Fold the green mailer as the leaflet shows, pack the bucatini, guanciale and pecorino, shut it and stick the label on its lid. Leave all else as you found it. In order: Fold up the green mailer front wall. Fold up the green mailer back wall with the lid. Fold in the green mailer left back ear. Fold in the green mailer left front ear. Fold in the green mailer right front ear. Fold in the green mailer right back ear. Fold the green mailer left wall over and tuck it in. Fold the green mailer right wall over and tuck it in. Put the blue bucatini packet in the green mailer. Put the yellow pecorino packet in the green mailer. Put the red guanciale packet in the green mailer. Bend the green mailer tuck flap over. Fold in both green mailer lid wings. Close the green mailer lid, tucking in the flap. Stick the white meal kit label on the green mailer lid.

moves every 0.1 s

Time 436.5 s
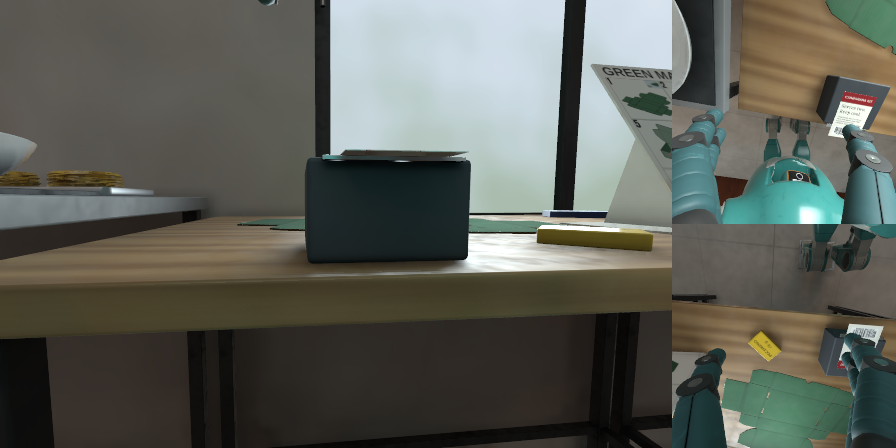C504 R557456307500600500403500477126t500425646i512574647m488574647e616416264 L471453311500600500597500522126t500575645i512426647m488426647e409418277 E486505

hold
R500498500 L500498500
R500494499e498491495 L500494500e500501504
R500489499e497483491 L501489499e501499506
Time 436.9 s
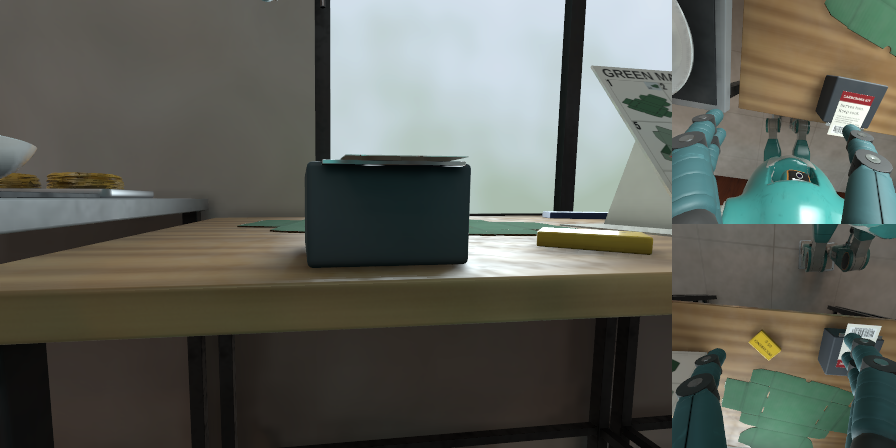C504 R557455306500600500403500476126t500425646i512574647m488574647e615416263 L471452311500600500597500523126t500575645i512426647m488426647e409420278 E486505

R500484499e496477490 L500484499e501494505
R500480500e495474490 L500480499e502490503
R500476500501500500500e494473490 L500476500e504487503
R500475500e494474491 L500475500501500500500e504485502
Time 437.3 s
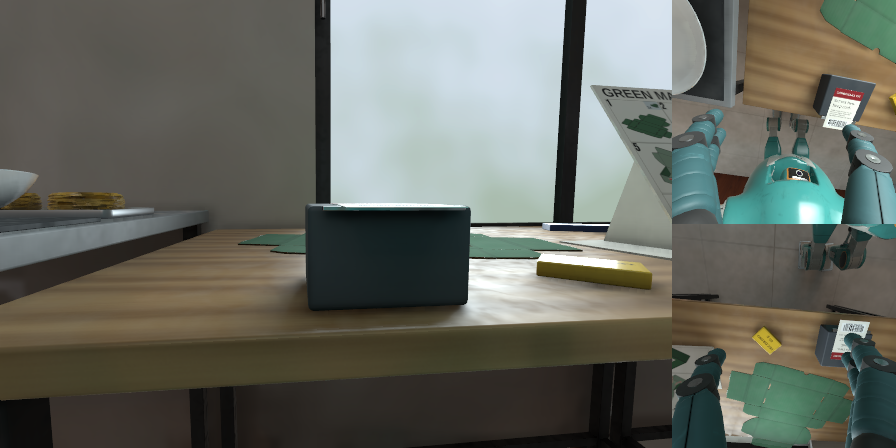C504 R558453306500600501403500476126t500425646i512574647m488574647e613413258 L471450310500600500597500522126t500575645i512426647m488426647e410423279 E486505

R500478500e495475492 L500478500e503484500
R500480500e496476493 L500480500e503484500
R500480500e496476493 L500479500e503484500
R500480500e496476494 L500480500e502483499
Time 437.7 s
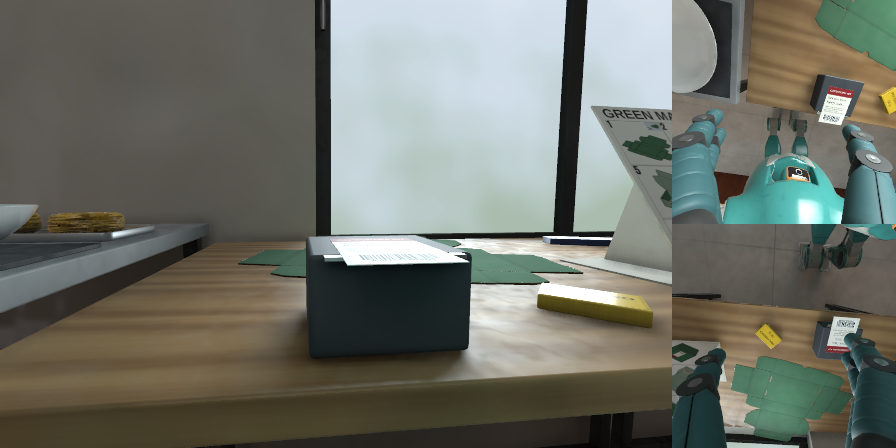C504 R558452305500600501403500477126t500425646i512574647m488574647e611410254 L472449310500600501597499522126t500575645i512426647m488426647e411425278 E486505

R500480499e496476494 L500480499e502482499
R500478499e496475493 L500479499e503482499
R500479500e496475493 L500479500e503481498
R500481500e497476494 L500481500e502481498
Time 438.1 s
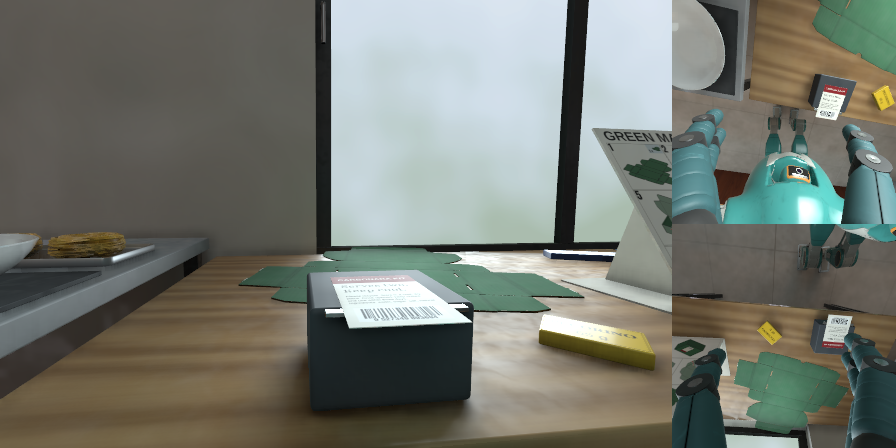C504 R558452304499600501403500477126t500425646i512574647m488574647e609408250 L472449308500600501597500523126t500575645i512426647m488426647e413426276 E486505

R500480500e497475493 L500480499e502481497
R500478500501500500500e496474492 L500478499501500501500e503480496
R500480499e496474492 L500479499e503479496
R500480499e495473492 L500479500e503479495
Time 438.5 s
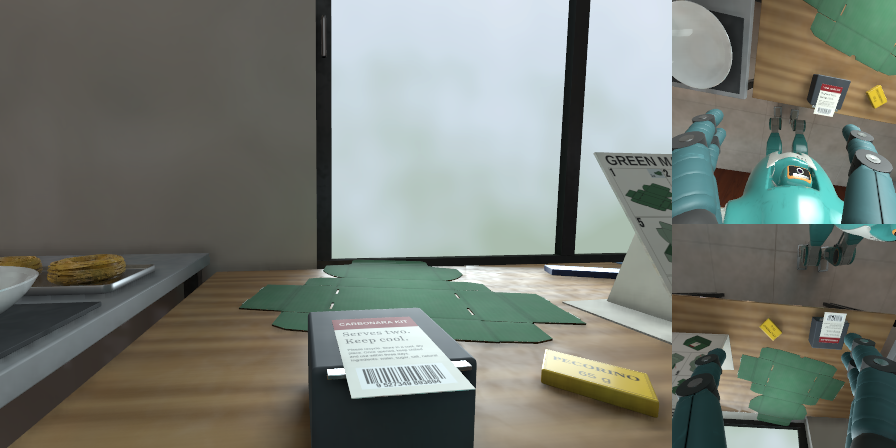C504 R558453302500600502403500477126t500425646i512574647m488574647e608407246 L472450307499600502597500522126t500575645i512426647m488426647e414427273 E486505

R500480499e495473493 L500480500e503480495
R499480500e496473494 L500480499e503480494
R500481500e497474496 L500481500e503479493
R500481500e498475497 L500481500e504479491
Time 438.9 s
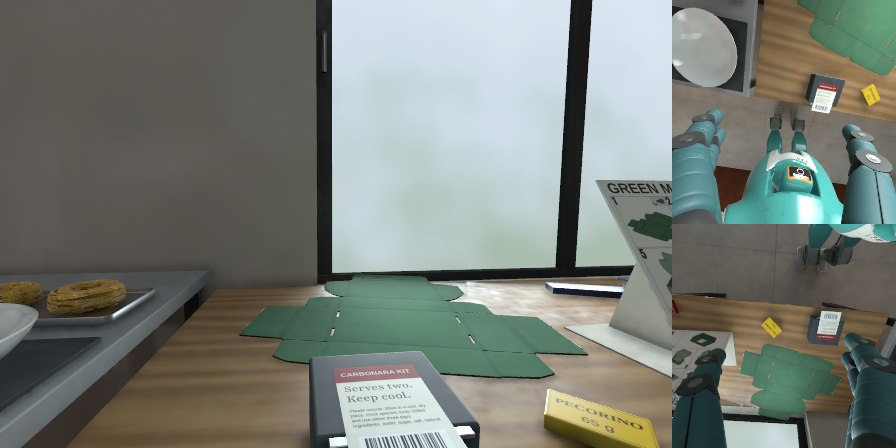C504 R559455300500600502403500477126t500425646i512574647m488574647e606406242 L473452305499600502597500523126t500575645i512426647m488426647e416429269 E486505

R500483501e498476498 L500484500e504481491
R499486502e497476499 L500487502e505483491
R499492502499500500500e497480500 L499493503499500499500e505488492
R499498503498500500500e497489503 L499500503498500499500
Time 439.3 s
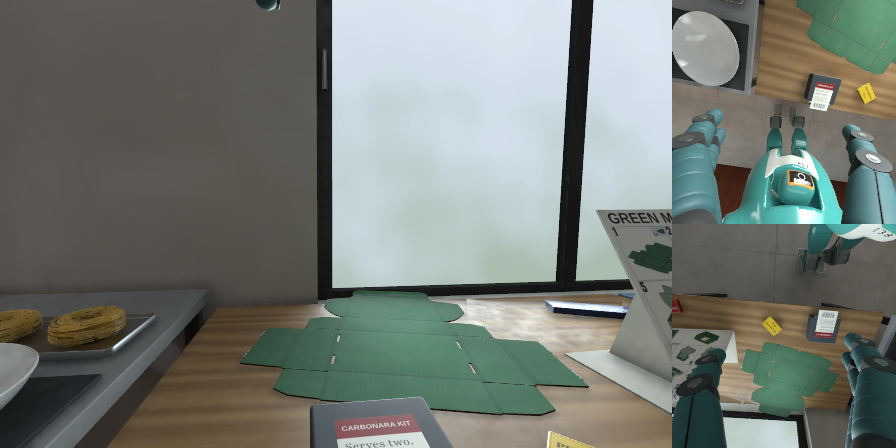C504 R559462300500600501403500477126t500425646i512574647m488574647e605408240 L473459305500600501597500522126t500575645i512426647m488426647e418433264 E486505

R500503503 L499505503
hold
hold
R500497498
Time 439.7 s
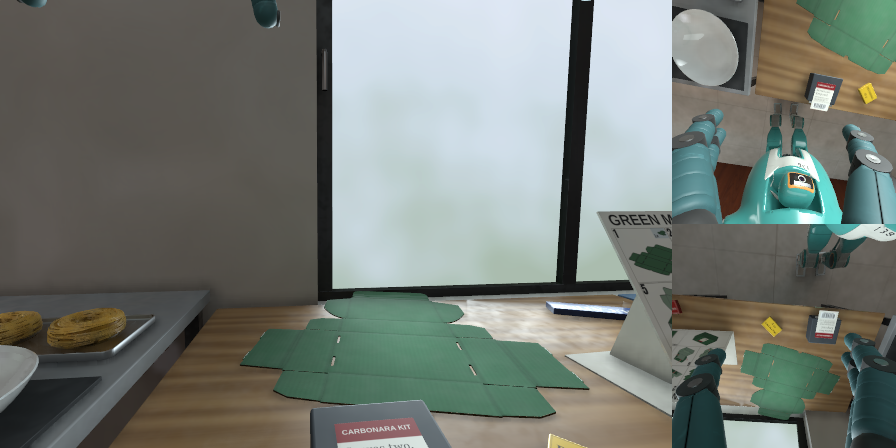C504 R559463301500600500403500477126t500425646i512574647m488574647e604407242 L473460306500600500597500522126t500575645i512426647m488426647e418434264 E486505

hold
B503499498
B512495494
B525488487
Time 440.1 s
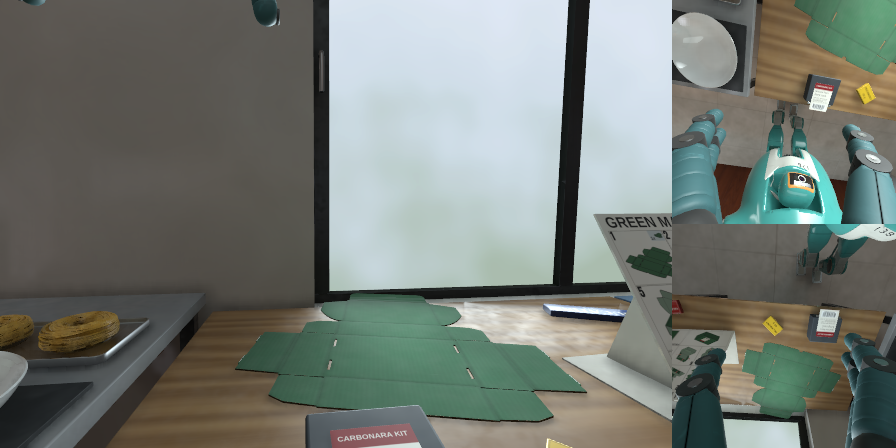C504 R559462301500600501403500477126t500425646i512574647m488574647e604407242 L473460305500600500597499522126t500575645i512426647m488426647e418434264 E486505

B537482480
L502501506 B546478475
B552476473
B554474472
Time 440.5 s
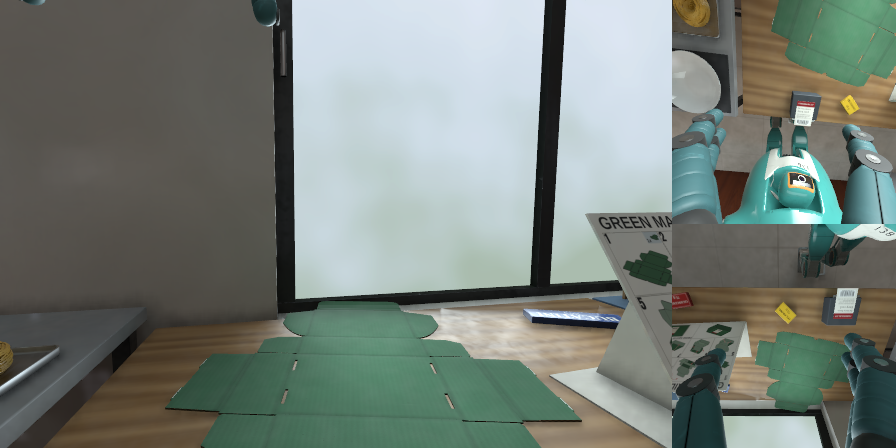C504 R559463301500600500403500477126t500425646i512574647m488574647e603407239 L473460306500600500597500522126t500575645i512426647m488426647e417433260 E486505

B552475472
B547477474
B540481478
B530486483
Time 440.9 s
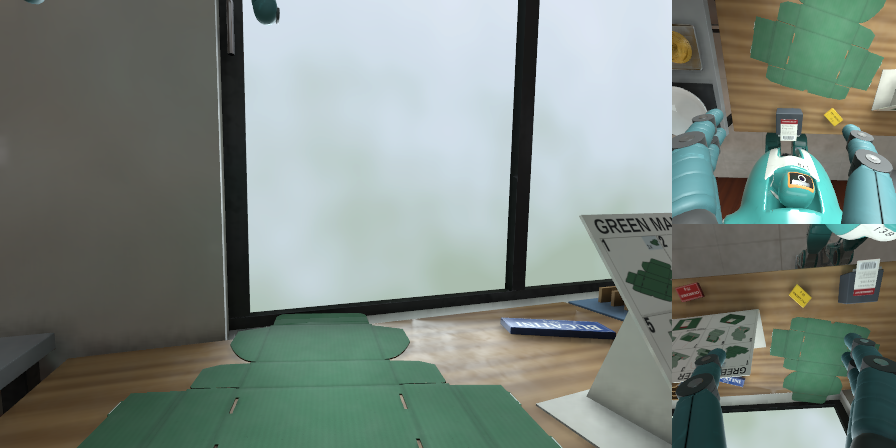C504 R559463301500600500403499477126t500425646i512574647m488574647e603407239 L473460306500600499597500522126t500575645i512426647m488426647e418433261 E486505

B518491490
hold
hold
hold
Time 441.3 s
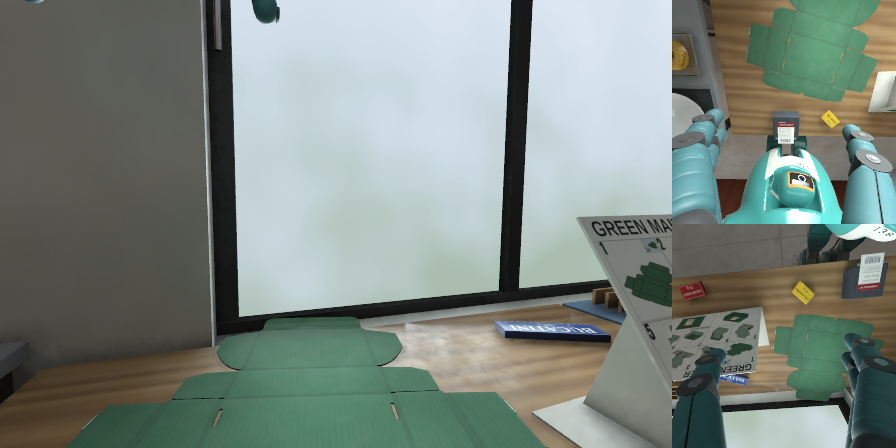C504 R559462301500600500403500477126t500425646i512574647m488574647e604407242 L473459305500600500597500522126t500575645i512426647m488426647e419433265 E486505

hold
hold
hold
hold
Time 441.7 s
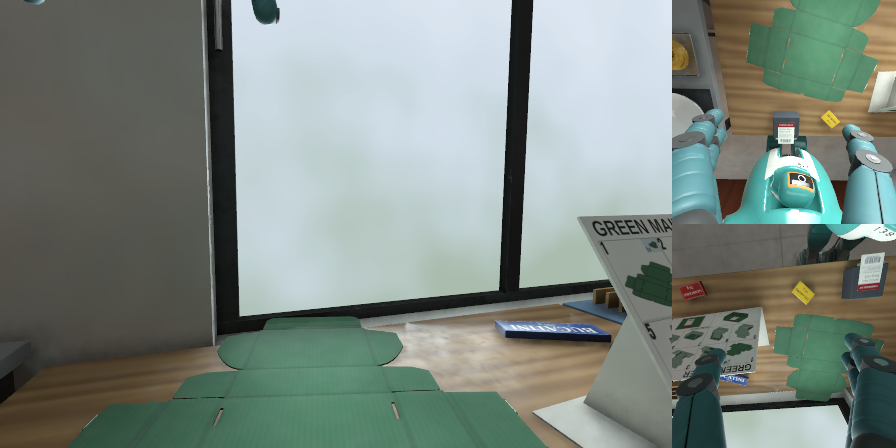C504 R559463301500600500403500477126t500425646i512574647m488574647e604407241 L473460306500600500597500522126t500575645i512426647m488426647e418433264 E486505

hold
hold
hold
hold
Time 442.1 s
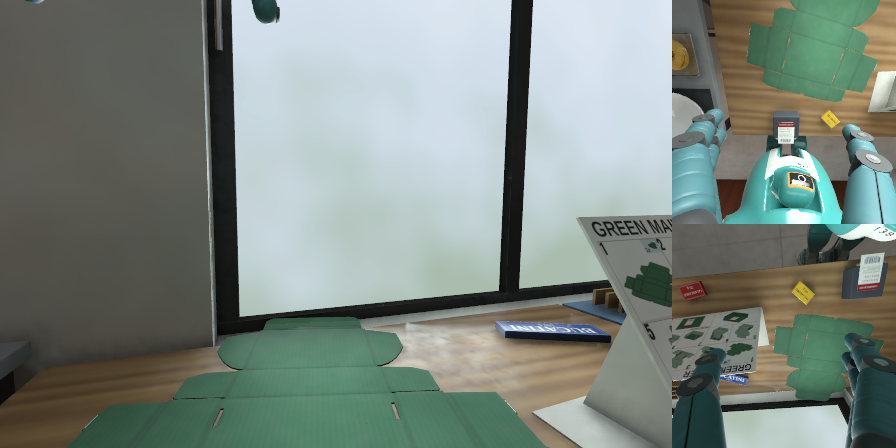C504 R559462301500600500403500477126t500425646i512574647m488574647e604407241 L473460306500600500597500522126t500575645i512426647m488426647e418433264 E486505

hold
hold
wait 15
E501504
E506524
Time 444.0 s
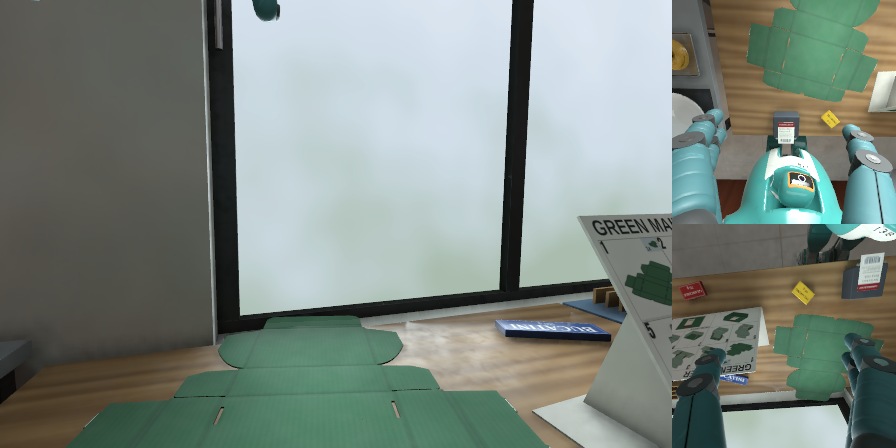C505 R559462301500600500403500477126t500425646i512574647m488574647e604407241 L473459306500600500598500522126t500575645i512426647m488426647e419433265 E486505

E514553
E521579
E524587
E520572
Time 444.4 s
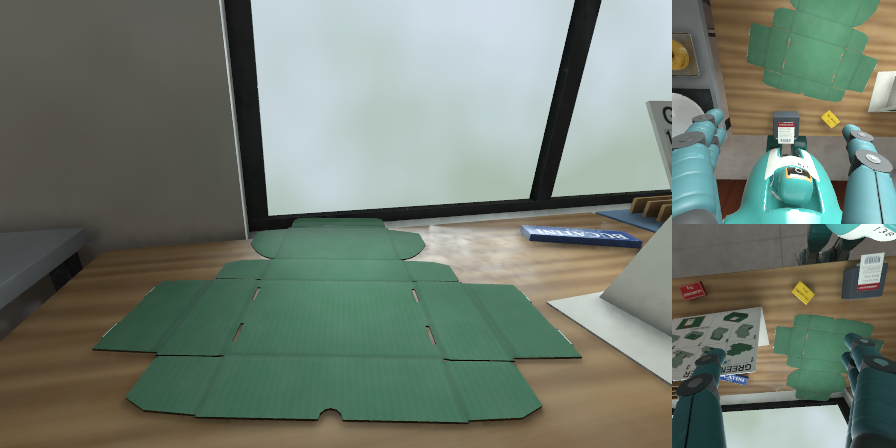C523 R565456297500600500401500485126t500425646i512574647m488574647e605400234 L479453309500600500599500514126t500575645i512426647m488426647e422426273 E491523

hold
hold
hold
hold
hold
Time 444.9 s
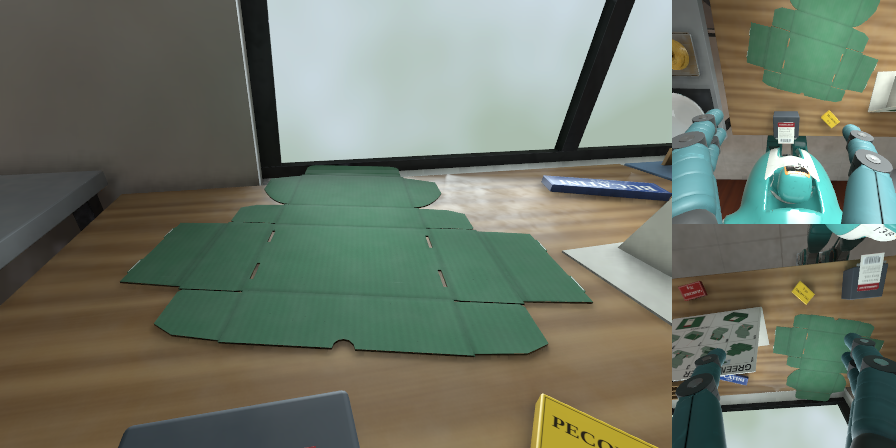C529 R567453296500600500401500488126t500425646i512574647m488574647e605398232 L482451310500600500599500511126t500575645i512426647m488426647e423424276 E493529

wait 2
L500501500
L501505503
L503513508500501499500e501502502
L506523514500502499500e502503502
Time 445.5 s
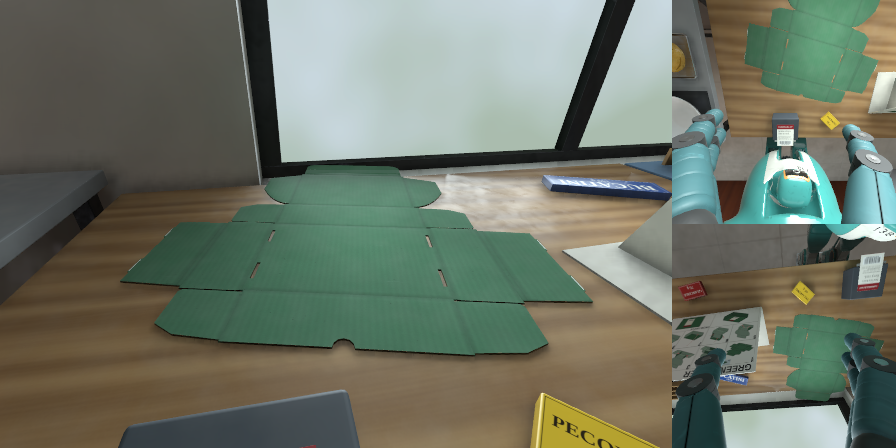C529 R567453296500600500401500488126t500425646i512574647m488574647e605398232 L483455313501600500599499510126t500575645i512426647m488426647e423425276 E493529

L507532520500502499500e503504503
L506541525500503499500e504506504
L502550529501504499500e503509505
L498554531503504499500e502508504
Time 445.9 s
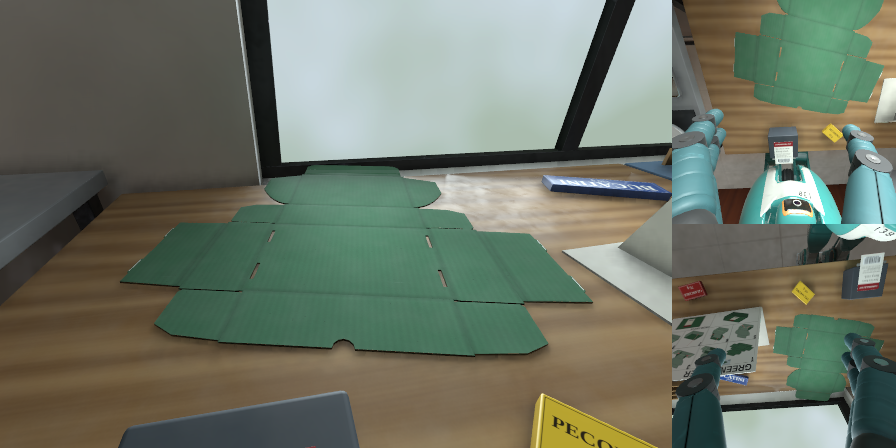C529 R567454296500600500401500488126t500425646i512574647m488574647e605398231 L485474324502600500600498505126t500575645i512426647m488426647e425428278 E493529

L493558531504504500500e502509505
L488558531505505501500e501510505
L483555529506505501500e500509504
L480549526506505502500e500508503
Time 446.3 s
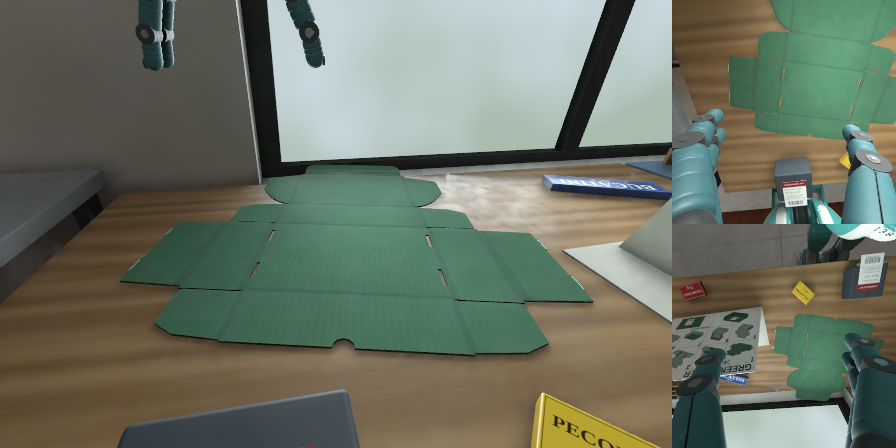C529 R567453296500600500401500488126t500425646i512574647m488574647e605398232 L479499338501600507600499498126t500575645i512426647m488426647e426432280 E493529

L479542521505505503500e500506501
L480535516504504503500e500506502
L484524512504503502500e499503501
L490515508503502501500e499502500
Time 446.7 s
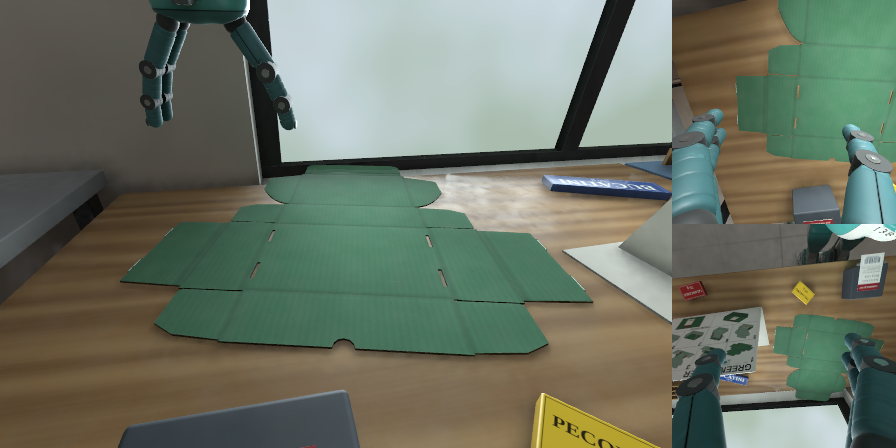C529 R567453296500600500401500488126t500425646i512574647m488574647e605398232 L471513345498599513600503493126t500575645i512426647m488426647e426435281 E493529

L496506503
L499501501
hold
hold
hold
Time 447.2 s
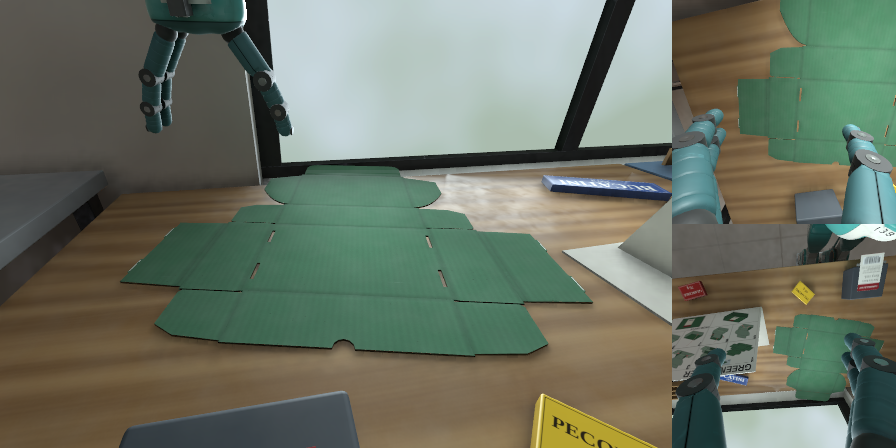C529 R567454296500600500401500488126t500425646i512574647m488574647e605398231 L470514345498599513600503492126t500575645i512426647m488426647e426435281 E493529

R500500500
R500501501501499503500
R499502503502497506500e507504497
R498503505503496510500e509505495
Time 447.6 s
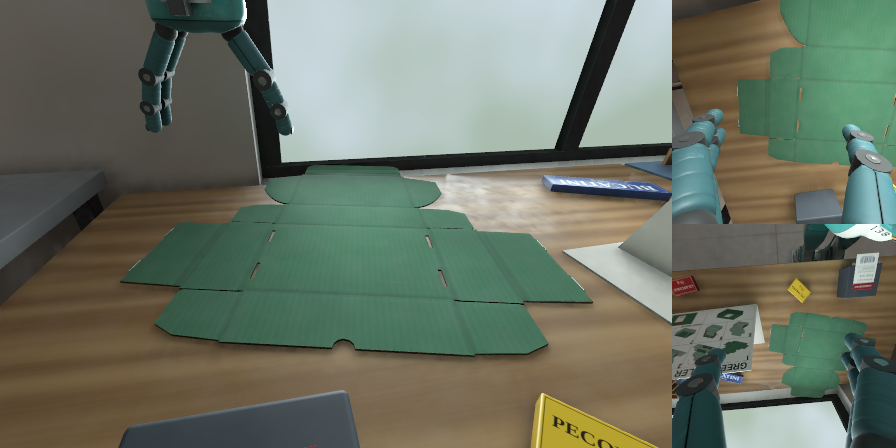C529 R566454297493600502401494485126t500425646i512574647m488574647e607399231 L470514345498599513600503492126t500575645i512426647m488426647e426435281 E493529

R497504507504495514500e514508495
R496504510507494517500e519512494
R495504512509493519500e522515494
R493503515511492522500e524518495
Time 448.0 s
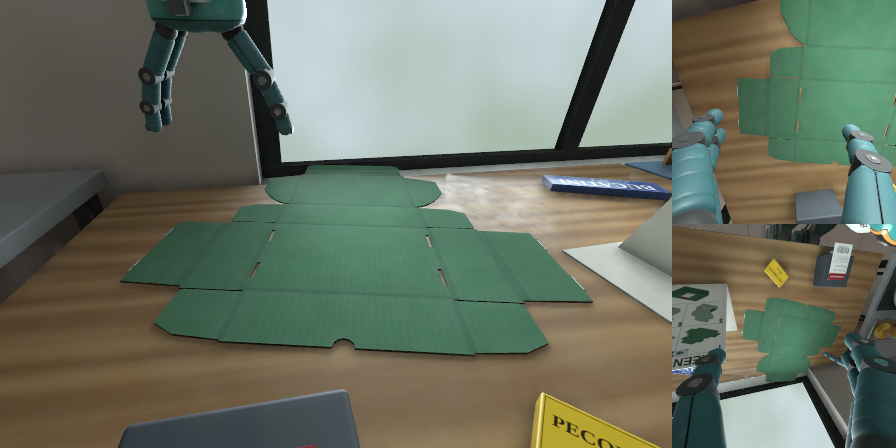C529 R563456302466594511408470473126t500425646i512574647m488574647e614404228 L470514345498599513600503492126t500575645i512426647m488426647e426435281 E493529

R491501518513492524500e526521495
R490501521515493526500e527526498
R490499524518494527500e528530500
R490498526519497526500e527532503
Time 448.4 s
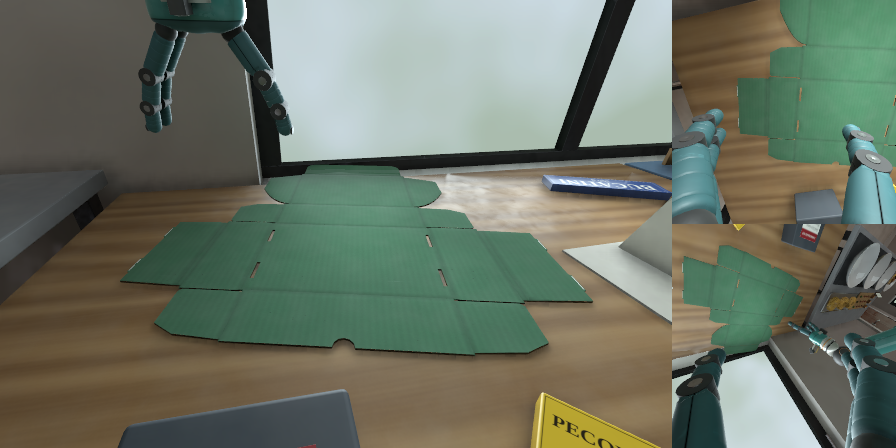C529 R558455312432568526429447454126t500425646i512574647m488574647e626415228 L470514345498599513600503492126t500575645i512426647m488426647e426435281 E493529

R489498528520499525500e524534507
R488501530520502523500e521536512
R488504532518505521500
R487507532516507518500
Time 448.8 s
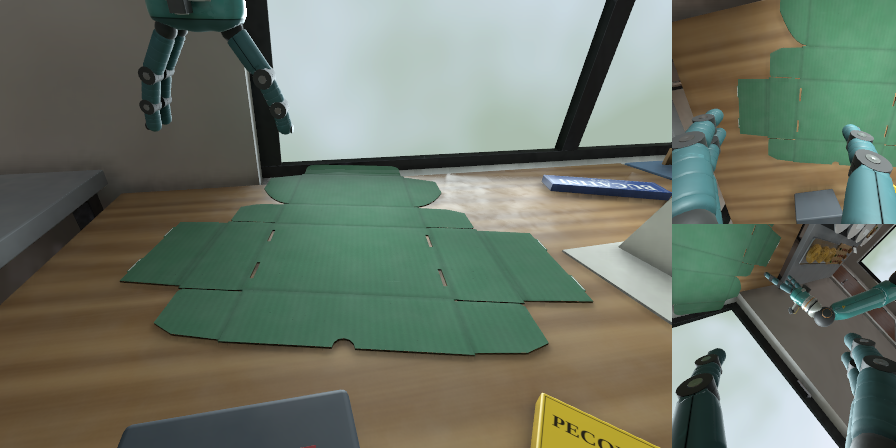C529 R552455325416532544446441440126t500425646i512574647m488574647e636430232 L470513345498599514600503492126t500575645i512426647m488426647e426435281 E493529

R485516531514508513500
R482522528511509509500e506533527
R479528524508510505500e501527528
R474533519505509500500e496525532
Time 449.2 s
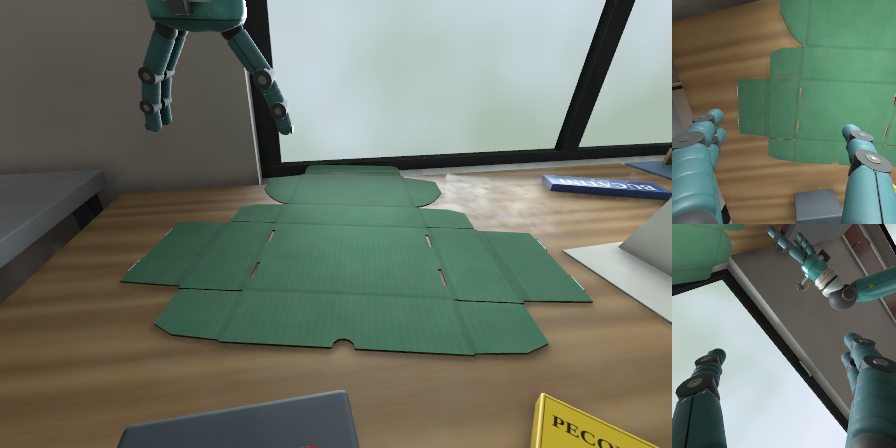C529 R543466337420515558445443439126t500425646i512574647m488574647e638445244 L470513345498599514600503492126t500575645i512426647m488426647e426435281 E493529

R472540513502508495500e493523532 Le500500500
R471542507501506492500
R472543501500504489500
R474541496499502487500e487510527
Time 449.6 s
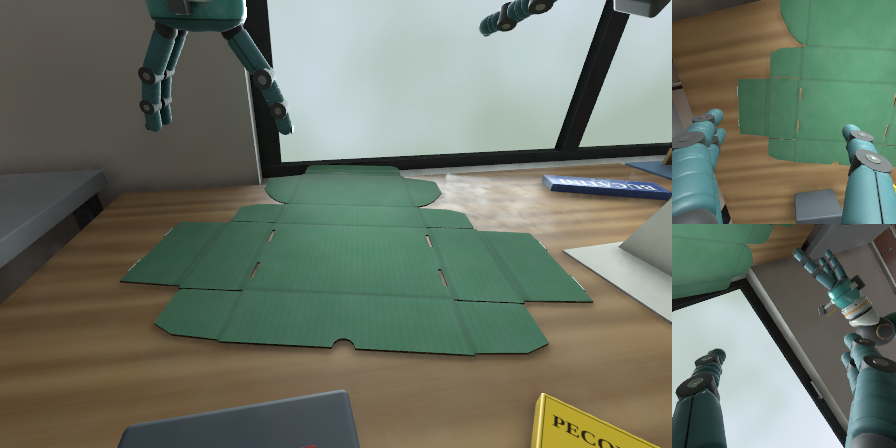C529 R530484339427525564433452443126t500425646i512574647m488574647e634454259 L470513345498599514600503492126t500575645i512426647m488426647e426435281 E493529

R476539492498501485500e486507525
R479536490498499485500
R483531489498498487500
R487527489498498488500
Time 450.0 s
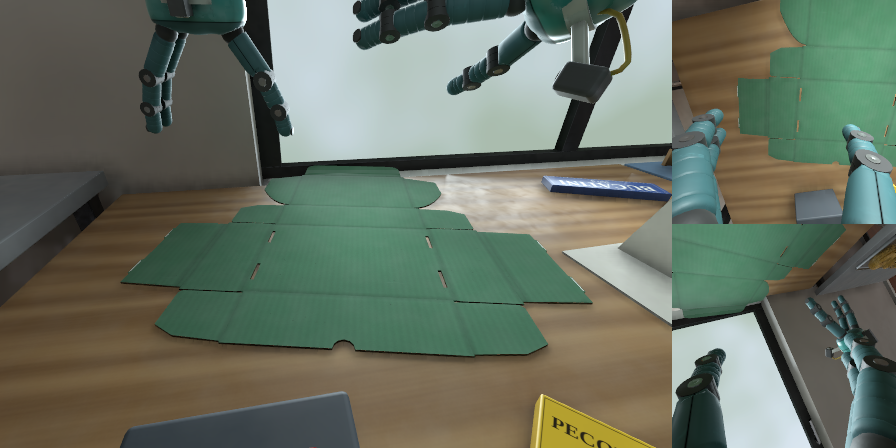C529 R522500335433541562426466443126t500425646i512574647m488574647e628457269 L470514345498599513600503492126t500575645i512426647m488426647e426435281 E493529

R491519490499498490500
R495513493500499493500
R497508496500499496500
hold
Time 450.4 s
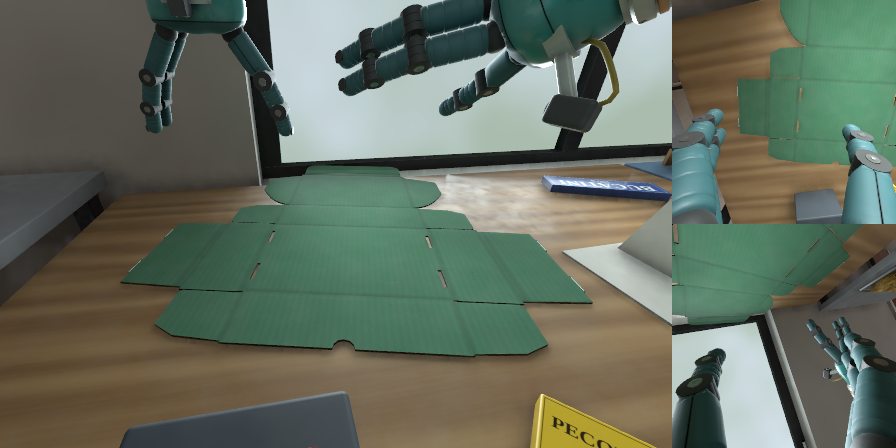C529 R520505332436548560424473441126t500425646i512574647m488574647e625457272 L470514345498599513600503492126t500575645i512426647m488426647e426435281 E493529

hold
R499501499499499499500t500501500i500499500m500499500 L501501500t500499500i500501500m500501500
R493509493498493490500t500509500i500491500m500491500 L504509499t500491500i500509500m500509500
R486518486498487481500t500512500i500488500m500488500 L507518499t500488500i500512500m500512500
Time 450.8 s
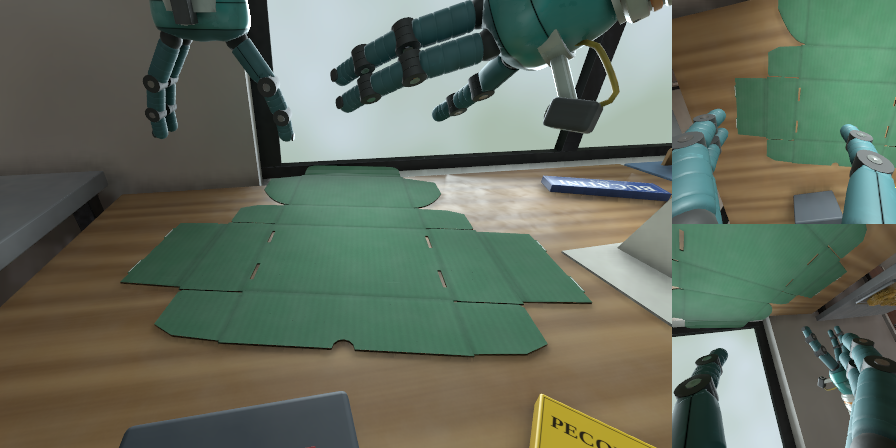C529 R518508330437555555426479436121t500430646i512569647m488569647e623455274 L472516345498599513600503492122t500570646i512431647m488431647e427436282 E493529

R483522483497484477500t500511500i500489500m500489500 L508522500t500489500i500511500m500511500
R483523482496483476500t500508499i500490499m500490499 L508522500t500491500i500511500m500511500
R483523482496483476500t500507500i500489500m500489500 L508521499t500493500i500511500m500511500
R483523482497484476500t500506500i500489500m500489500 L508521499t500494500i500511500m500511500
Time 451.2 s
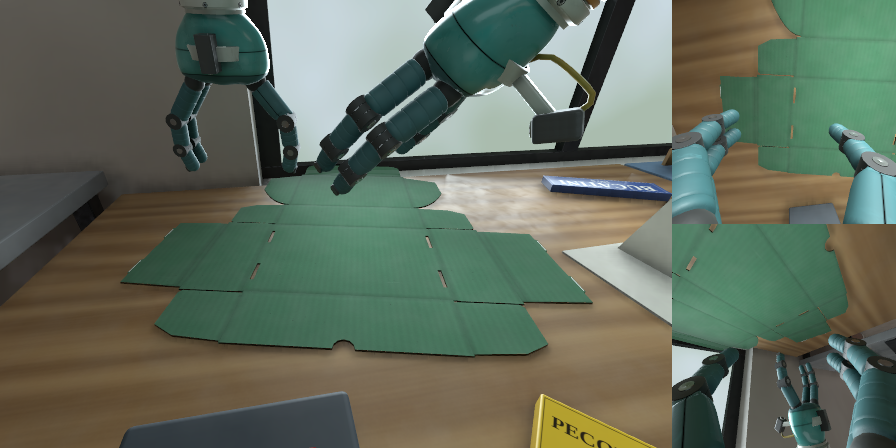C529 R511519322450578537441500419097t500441646i512555647m488555647e610444284 L475526345498599513600503492096t500559646i512445647m488445647e430441284 E493529

R482523481497484476500t500506500i500488500m500488500 L508521499t500494500i500511500m500511500
R482523481496483476500t500507500i500489497m500489497 L508521500t500494499i500511497m500511497
R481523482496483477500t500507500i500489493m500489493 L509521500500501500500t500493499i500511493m500511493
R481524482497484477500t500508500i500488487m500488487 L509521499t500492500i500507496m500507496
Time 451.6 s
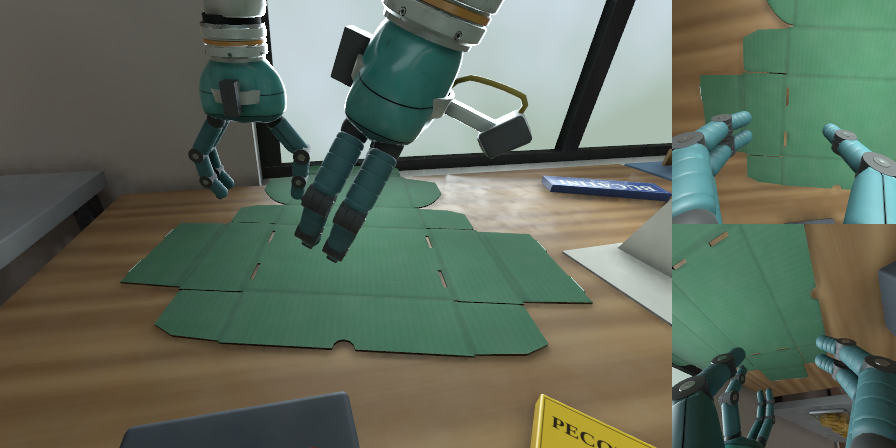C529 R503530313474594523466513407075t500449646i512541643m488541643e588439295 L479535344498599513600503492075t500551645i512459643m488459643e433447286 E493529

R482525482497484476500t500509498i500490486m500490486e437498514 L508521499t500491498i500505494m500505494
R483525482497484477500t500509494i500496493m500496493e437503510 L508520500t500491495
R486527486497488483500t500509491i500498495m500498495e450511507 L508521499i500500499m500500499
R491530491498493489500t500510488i500499498m500499498e464517505 L508522499t500496501i500504498m500504498
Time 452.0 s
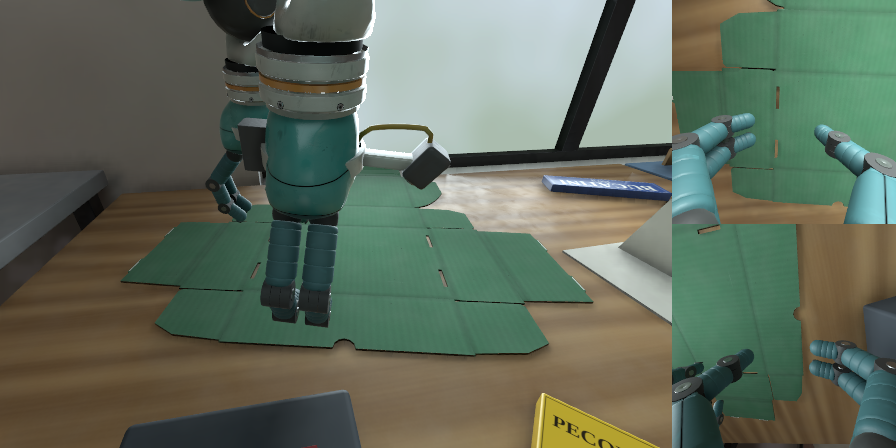C529 R497541306499599516490515402056t500460639i512533632m488533632e563441300 L483545344498599513600503492063t500541641i512462639m488462639e437453287 E493529

R496532496500496495500t500505493 L509520500t500501500i500500499m500500499
R498530498t500503495 L508519499t500497499i500501500m500501500
R500520499500500500500t500502496 L505512499t500493497i500503500m500503500
Rt500502499i500499500m500499500 L502504500t500499496i500499500m500499500
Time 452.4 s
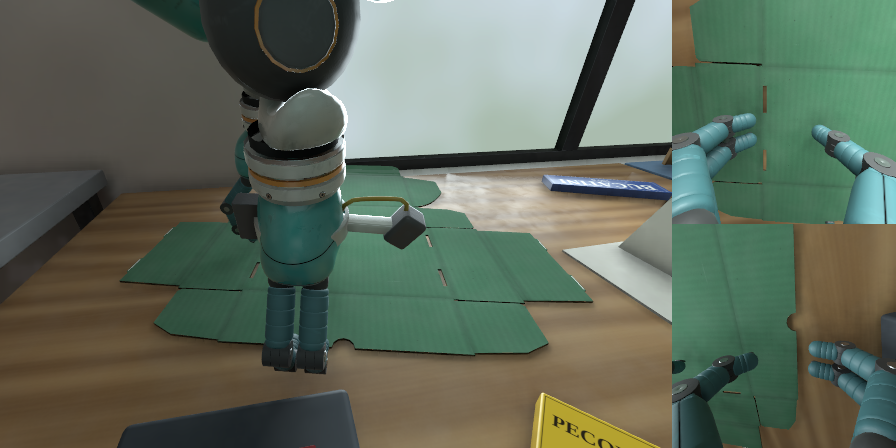C529 R497552305502599516493516401049t500466631i512532631m488532631e556449301 L485551344498599513600503492056t500537641i512464639m488464639e441458288 E493529

Rt500502502i500497500m500497500 Lt500500497
Rt500501499i500501500m500501500
R500501500i500501500m500501500 L500501500
R498508502t500500497 L500506501
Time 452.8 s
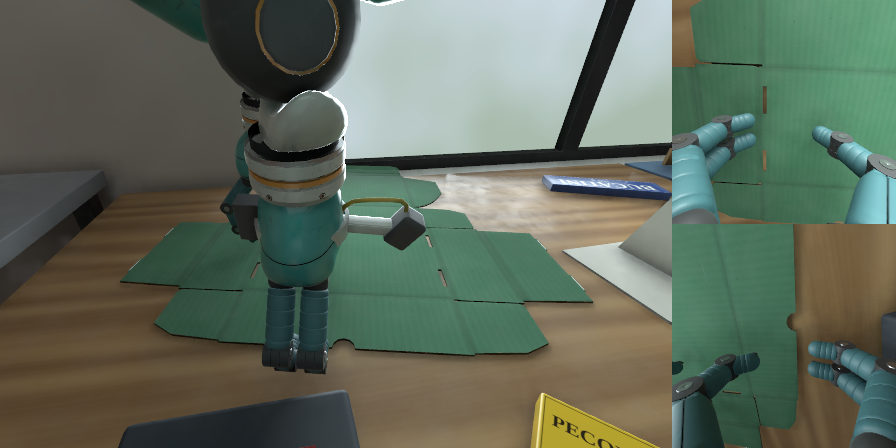C529 R497552306501599516493516402047t500467631i512532631m488532631e556449301 L485551344498599513600503492059t500539638i512462639m488462638e441459288 E493529

R496515504500499500500 L499512501
R498514504 L498515501
R499509503 L499513501
R500505501 L498512501501499501500
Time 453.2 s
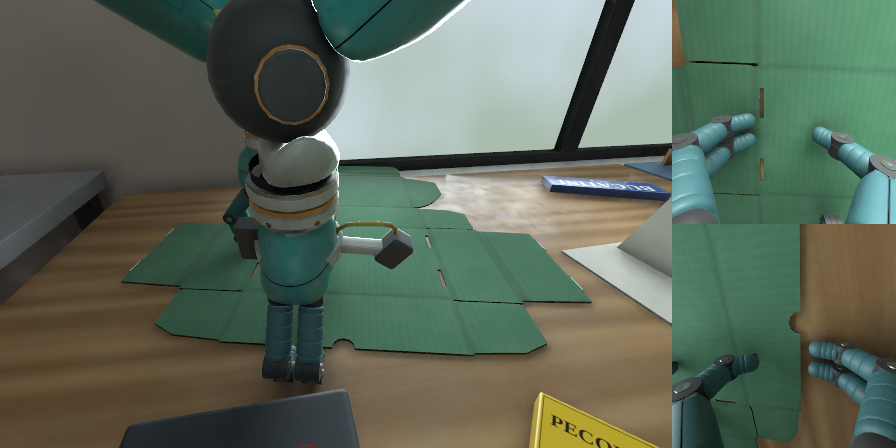C529 R496558307501599516494516401048t500467630i512532631m488532631e554453302 L485555345499599514600502492058t500538636i512462638m488462638e441462288 E493529

R500503501 Lt500502501
Lm500500501
Lt500503502
Lt500502503
R500500506i500501501 Lm500500502
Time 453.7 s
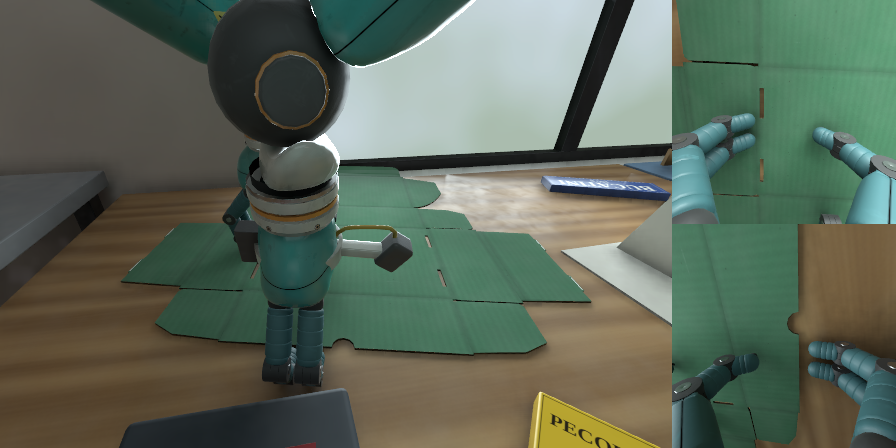C529 R496558307501599515494515401048t500467630i512532630m488532630e554454302 L485555345499599514600502492059t500538636i512462638m488462637e441462288 E493529

R501500509m500501501 Lt500502504
R501501510 Lm500500502
R500501508 Lt500503504m500500502
R500501506
